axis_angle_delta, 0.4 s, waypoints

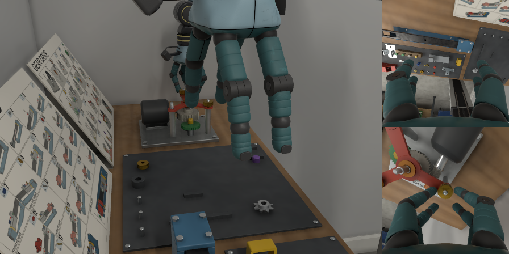R 310 -553 956, 0 0 -100, 40 -92 0, 30, tips 18 -23 131, 19 24 131, -19 22 131, -19 -22 131. L 489 163 1156, 0 0 -100, 0 -100 0, 112, tips 19 66 131, 19 -66 131, -19 -66 131, -19 66 131. Base. Camera 627 473 1286, -28 -88 -39, -95 31 -2

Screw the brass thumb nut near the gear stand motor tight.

right position: 1.5 -1.1 0.0; rotation: 0.00 0.00 1.00 61.8; gripper: 3.1; thumb: 0.0 0.0 0.0; middle: 0.0 0.1 0.0; ring: 0.0 -0.1 0.0
left position: 0.0 0.0 -0.1
base: 0.0 0.0 0.0
